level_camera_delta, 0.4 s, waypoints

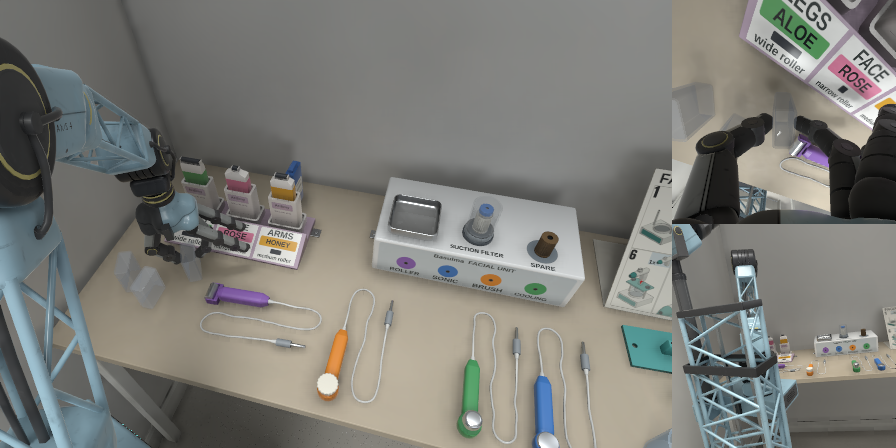R -327 766 585, 4 100 1, 96 -4 28, 25, tips 0 -26 176, 30 122 160, 0 22 177, -30 121 160. Camera 831, 0 75 66, 100 1 0

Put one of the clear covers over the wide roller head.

R500477500500500500484t500508497i500486510m500487496r500487510
